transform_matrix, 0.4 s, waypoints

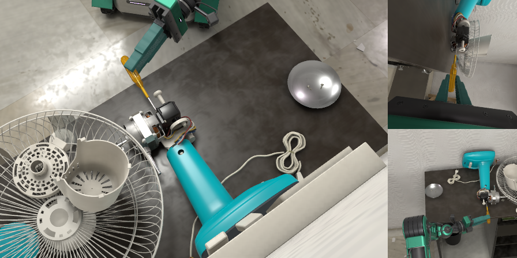R 966 151 31, 89 -43 -17, 12 -15 98, 17. Camera 1404 372 901, -34 -6 -94, -17 98 0
matrix: 0.444 0.119 0.888 0.966 0.892 -0.151 -0.426 0.151 0.084 0.981 -0.173 0.031; gripper: 0.017

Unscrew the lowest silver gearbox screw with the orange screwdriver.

matrix: 0.434 0.114 0.893 0.964 0.897 -0.139 -0.419 0.150 0.077 0.984 -0.162 0.031; gripper: 0.000
